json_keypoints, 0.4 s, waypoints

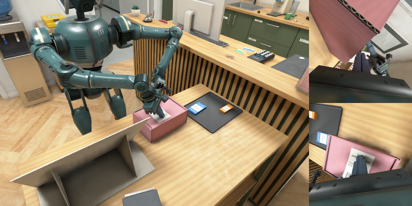R 572 147 105, 16 40 -90, 59 -77 -23, 0. L 477 178 107, 79 -58 -18, 38 24 89, 1. Base. Camera 1128 -263 728, -65 43 -62, 54 84 2
{"right": {"points": [552.6, 99.6, 213.5, 566.3, 155.1, 107.5, 578.1, 139.7, 102.8]}, "left": {"points": [382.1, 248.3, 129.3, 480.9, 180.6, 116.4, 473.0, 175.7, 98.0]}, "base": [0.0, 0.0, 0.000]}

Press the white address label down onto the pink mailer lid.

{"right": {"points": [553.0, 99.9, 210.0, 566.3, 155.2, 103.8, 578.1, 139.8, 99.2]}, "left": {"points": [381.2, 249.7, 128.4, 482.8, 183.6, 122.8, 469.5, 175.1, 91.6]}, "base": [0.1, 0.0, 0.000]}
